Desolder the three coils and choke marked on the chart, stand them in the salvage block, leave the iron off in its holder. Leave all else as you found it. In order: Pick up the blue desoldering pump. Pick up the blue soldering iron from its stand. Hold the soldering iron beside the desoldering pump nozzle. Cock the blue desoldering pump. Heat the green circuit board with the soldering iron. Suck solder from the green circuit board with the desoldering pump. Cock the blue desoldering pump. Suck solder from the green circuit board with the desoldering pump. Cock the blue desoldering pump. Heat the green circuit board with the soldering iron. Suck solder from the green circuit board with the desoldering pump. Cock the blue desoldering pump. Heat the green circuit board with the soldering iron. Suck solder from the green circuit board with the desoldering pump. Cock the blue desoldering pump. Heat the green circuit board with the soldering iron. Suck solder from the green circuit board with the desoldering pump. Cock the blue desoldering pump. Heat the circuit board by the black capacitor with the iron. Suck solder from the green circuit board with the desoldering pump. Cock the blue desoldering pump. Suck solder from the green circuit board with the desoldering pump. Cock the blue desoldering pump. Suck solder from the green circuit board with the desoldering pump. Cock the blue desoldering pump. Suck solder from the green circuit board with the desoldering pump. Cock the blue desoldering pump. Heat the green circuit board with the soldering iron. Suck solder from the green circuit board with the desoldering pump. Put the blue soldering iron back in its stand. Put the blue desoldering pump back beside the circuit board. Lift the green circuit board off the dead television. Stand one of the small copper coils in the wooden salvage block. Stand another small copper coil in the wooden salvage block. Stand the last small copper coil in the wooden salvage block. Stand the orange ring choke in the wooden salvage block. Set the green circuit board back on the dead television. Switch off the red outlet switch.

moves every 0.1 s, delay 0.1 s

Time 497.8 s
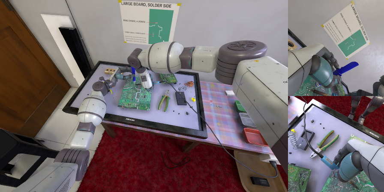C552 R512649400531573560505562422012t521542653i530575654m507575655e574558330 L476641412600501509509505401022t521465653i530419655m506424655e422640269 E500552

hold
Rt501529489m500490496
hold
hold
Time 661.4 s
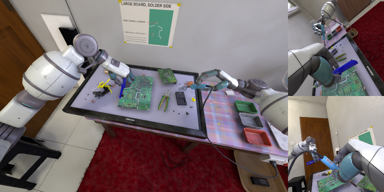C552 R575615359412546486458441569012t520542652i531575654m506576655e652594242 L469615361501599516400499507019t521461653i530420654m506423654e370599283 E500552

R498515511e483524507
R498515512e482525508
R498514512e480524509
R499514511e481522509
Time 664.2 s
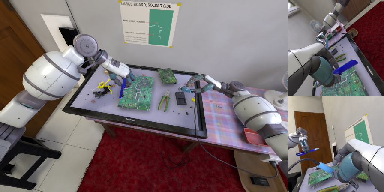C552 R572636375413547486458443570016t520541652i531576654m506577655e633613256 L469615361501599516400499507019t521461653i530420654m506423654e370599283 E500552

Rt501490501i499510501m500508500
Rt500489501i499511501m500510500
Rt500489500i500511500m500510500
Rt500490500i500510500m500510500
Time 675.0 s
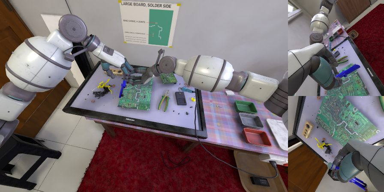C552 R473614379400499505500599512014t521540653i530575654m505575655e619574305 L461597359500599517400499507041t522472654i530411654m506411655e364591284 E500552

R487502492512489497500 L446496511e476486482
R487503492514487496500 L446496511e477485483
R488503492515487496500 L455499506497497500500
R488503491515487497500 L470505497493491499500
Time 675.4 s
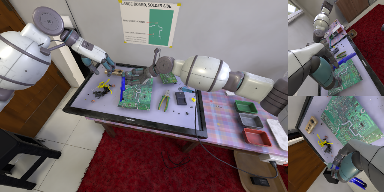C552 R469615375401505490502596529014t521540653i530575654m505575655e616575307 L440595363501599516400500507041t522472654i530411654m506411655e356586276 E500552

R488503491514487497500 L482509491489487499500
R489504491514487497500 L486511488488485499500
R488504491514487497500e491498506 L487509488488484498500
R489504491514488497500 L487510488488484498500
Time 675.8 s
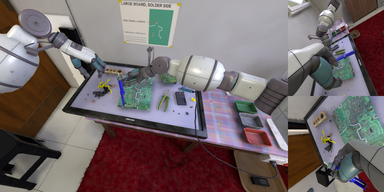C552 R464617371404513474498588548014t521540653i530575654m505575655e612577309 L432598359501600502401502489041t522472654i530411654m506411655e351585270 E500552

R489504492514488497500 L487509489488485498500
R490505491514487496500 L488509488487485498500
R490505491514487497500 L488507489487485498500
R490504492514487497500 L488507489488485498500
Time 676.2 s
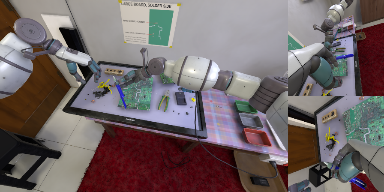C552 R460619367411524461492577563014t521540653i530575654m505575655e608577311 L427602354506599485406501467041t522472654i530411654m506411655e347584263 E500552

R491506492514487497500 L488507489488485499500
R491505492514486497500 L488507489488484499500
R491506491514486497500 L489506489488484498500
R492506492514487497500e492497506 L489506489488485498500
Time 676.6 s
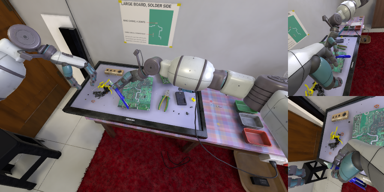C552 R457622363420534451484566574014t521540653i530575654m505575655e605577312 L423605349511596473413496450041t522472654i530411654m506411655e344583258 E500552

R493506493514487497500e492496506 L489505490488485499500
R493506493514486497500e491498506 L489505490488485499500
R493507493514486497500e491500505 L489504491488485499500
R493507494514487497500e491499505 L489504491488484499500
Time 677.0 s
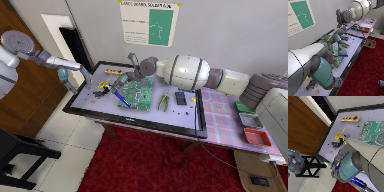C552 R454625359433550445469549581014t521540653i530575654m505575655e601576315 L419606344522589459427487432041t522472654i530411654m506411655e339579250 E500552

R493506495513487498500e491498505 L490504492488484499500
R493506494513486498500 L490503491488485499500
R494507494514486497500 L490504492488485499500
R495507495514486497500 L490503493488484499500
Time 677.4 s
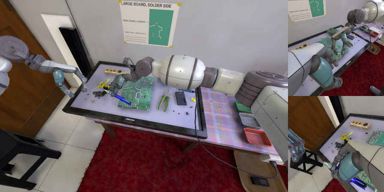C552 R452628357446562444455535582014t521540653i530575654m505575655e597576317 L415607340533580450443475422041t522472654i530411654m506411655e336575244 E500552

R495506496514486497500 L490503493488484499500
R494507496513486497500 L490502493489485500500
R494506496513486497500 L490502493489485500500
R495507497513486497500 L491502494488484500500
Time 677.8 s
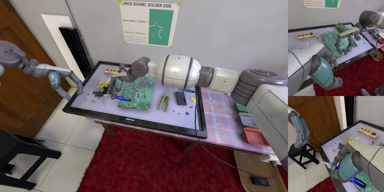C552 R450632356460575448440522577014t521540653i530575654m505575655e593575319 L412608337545572447461462416041t522472654i530411654m506411655e333570239 E500552

R496506498513486498500e491495505 L491502494488484499500
R496506498513486498500 L491502495488484499500
R496506499513486497500 L490501495489484500500
R495506498513486497500 L491501495488484500500
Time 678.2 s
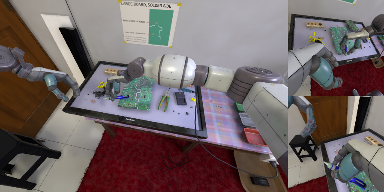C552 R449635355472585456427511567014t521540653i530575654m505575655e590574321 L409609335558562447479448417041t522472654i530411654m506411655e330564234 E500552

R495506499513486497500 L491501495488485500500
R496506499513485497500 L491502496488485500500
R496505500513485497500 L491501497489484500500
R496505501513485497500e492493505 L491501497489484500500
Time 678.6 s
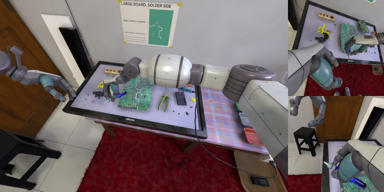C552 R448638355484593467415503552014t521540653i530575654m505575655e586573322 L405609333569553451497435424041t522472654i530411654m506411655e328558230 E500552

R495505501513486497500 L491501497489484501500
R495504502513486497500 L491502497488484501500
R496504502513485497500t501528490i499481493m502489496 L491501498488484501500
R496504502513485497500 L491501498489484500500
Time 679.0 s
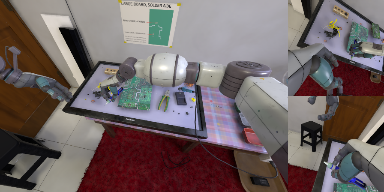C552 R446640357493598483406499534014t521540653i530575654m505575655e582571324 L402609332579547460513423437041t522472654i530411654m506411655e327552227 E500552

R495504502513485497500 L491501498489485501500
R495503503512486497500 L491501498489485501500
R497509503510489497500e492497503 L491501499489484501500
R498521501505494499500e493504501 L492501499489484501500
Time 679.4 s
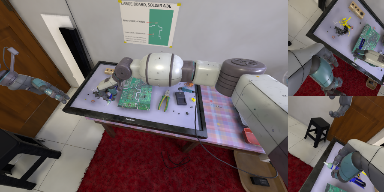C552 R445641358499600499401499514014t521540653i529574654m507576655e578569326 L399609332586542471526415454041t522472654i530411654m506411655e326547225 E500552

R499530499 L492501499489484501500
R500533499500500500500 L492502499489484501500
R501533500 L492502499489484501500
R500533499 L492502499489484502500
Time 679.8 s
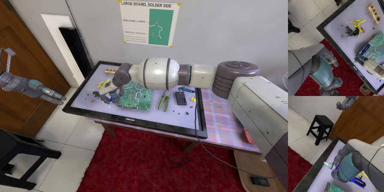C552 R445653358500600501401500510014t521540653i529574654m507576655e576575324 L396609332591540485535410475041t522472654i530411654m506411655e325542223 E500552

R500526500 L493501500491487501500
R499513500
R500503500
hold
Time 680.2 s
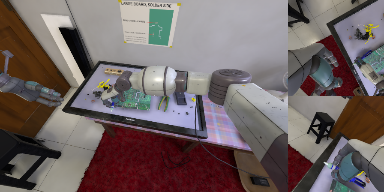C552 R445661358500600501401500511014t521540653i529574654m507576655e575579323 L394610333592539495539408489041t522472654i530411654m506411655e325540222 E500552

hold
L497500500496494501500
L494501500492488502500
L495501500493490501500
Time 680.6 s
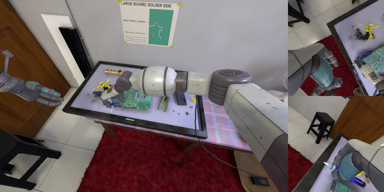C552 R445661358500600502401500511014t521540653i529574654m507576655e575579323 L393610333592540498540408494041t522472654i530411654m506411655e325539222 E500552

hold
hold
hold
R501511500502502500500e500501499
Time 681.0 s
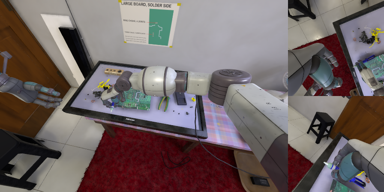C552 R445661358500600502401500511014t521540653i529574654m507576655e575579323 L392610333591540502540409501041t522472654i530411654m506411655e325539222 E500552

R502521500503504500500
R502525499503505500500t503528490i500482493
R501521500503503500500
R500515500502502500500
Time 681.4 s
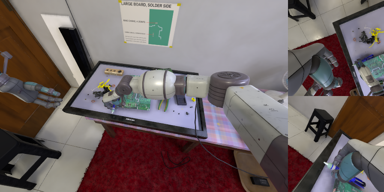C552 R445669358500600505401500516014t521540653i530574654m507576655e575583322 L392611333591540502540409501041t522472654i530411654m506411655e325539222 E500552

R500511499
R500505500
hold
hold
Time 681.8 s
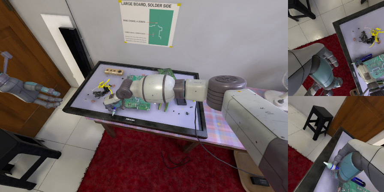C552 R445673359500600506401499517014t521540653i530574654m507576655e574585321 L392610333591540502540409501041t522472654i530411654m506411655e325539222 E500552

hold
Rt501514496i499491497m500494498
Rt499500500i500499500m500499500
Rt500499500i500501500m500501500
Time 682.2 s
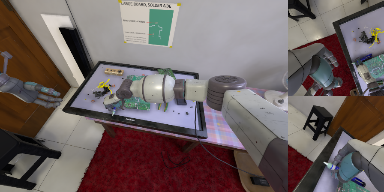C552 R445673359500600506401499517014t521540653i530574654m507576655e574585321 L392610333591540502540409501041t522472654i530411654m506411655e325539222 E500552

hold
Rt500500499i500501500m500501500
Ri500501500m500501500
Rt500496500i500505500m500505500
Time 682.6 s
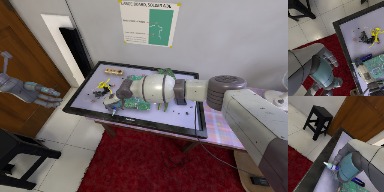C552 R445673359500600506401499517019t521538653i530576655m507577656e574585321 L392610333591540502540409501041t522472654i530411654m506411655e325539222 E500552

Rt500494500i500507500m500506499
Rt500496500
Rm499502499
hold
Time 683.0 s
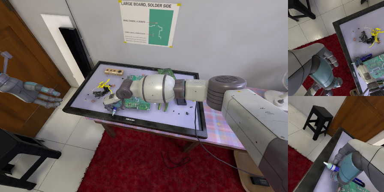C552 R445673359500600506401499517030t521533653i530583655m507583655e574585321 L392610333591540502540409501041t522472654i530411654m506411655e325539222 E500552

hold
hold
hold
R500490500
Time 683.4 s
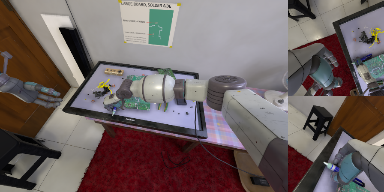C552 R445673359500600506401499517030t521533653i530583655m506583654e574585321 L392610333591540502540409501041t522472654i530411654m506411655e325539222 E500552

R500480500e504487505
R500469501
R500465500
R500458500
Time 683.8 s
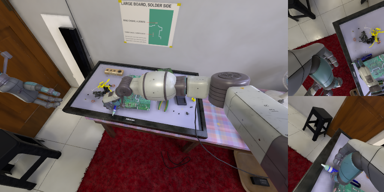C552 R445664359500600506401499517030t521533653i530583655m506583654e577579323 L392610333591540502540409501041t522472654i530411654m506411655e325539222 E500552

R501454501e507474508
R500451501e506471508
R500450501e506472507
R500450500e505473506
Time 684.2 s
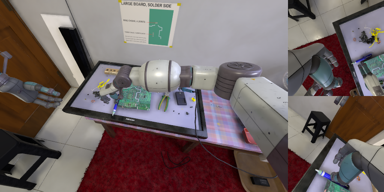C552 R445645359500600506401499517030t521533653i530583655m506584654e580569326 L392610333591540502540409501041t522472654i530411654m506411655e325539222 E500552

R500455500e503475506
R500470501
R500489501
L500500500
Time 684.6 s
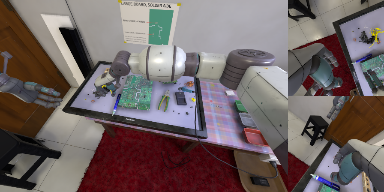C552 R446630359500600506401499517030t521533653i530583655m506584654e581562327 L392610333591540502540409501041t522472654i530411654m506411655e325539222 E500552

R500500500
hold
Lt500502500i500498501m500501499
Lt499510501i498488502m500511493
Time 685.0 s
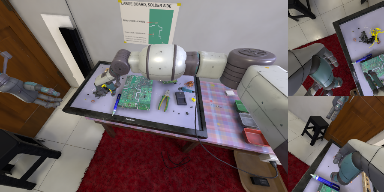C552 R445630359500600506401499517030t521533653i530583655m506584654e581562327 L392610333591540502540409501041t522472654i530411655m506411655e325539222 E500552

Lt499524502i495474502m501529472
Lt500534499i493470499m502529455
Lt501526498i494475496m505517456
Lt501517496i497486496m501506470
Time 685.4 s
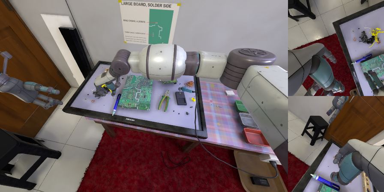C552 R446630359500600506401499517030t521533653i530583655m506584654e581562327 L392610333591540502540409501070t521502655i524381656m508443615e325539222 E500552

Lt500508498m500502487
Lm500501494
hold
B501501500
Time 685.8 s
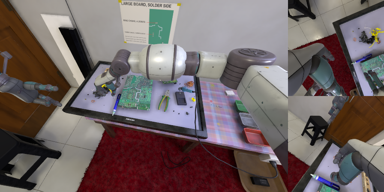C552 R446630359500600506401499517030t521533653i530583655m506584654e581562327 L392610333591540502540409501083t521514652i522375654m508446594e325539222 E500552

B504505498
B508511495
B513517492
B518523490
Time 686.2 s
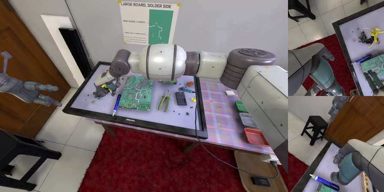C552 R445630359500600506401499517030t521533653i530583655m506584654e580562328 L392610333591541502541409501083t521514652i522375654m508446593e324539224 E500552

B522528487
B525532485
B527535484
B529537484
